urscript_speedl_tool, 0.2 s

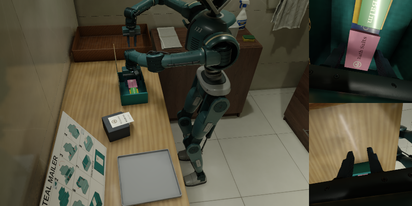R -138 803 1507, 0 100 0, 98 0 20, 30. L -128 956 1283, 0 100 0, -98 0 -19, 65. Base. Camera 986, 1 66 75, 100 -1 0

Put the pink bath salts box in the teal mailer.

speedl(in_tool([0.000, 0.000, 0.000, 0.00, 0.00, 0.00]), a=5) # right
rq_move(186) # right
speedl(in_tool([-0.001, -0.001, 0.003, 0.00, 0.00, 0.00]), a=5) # left
rq_move(99) # left
set_base([0.000, 0.000, 0.00])
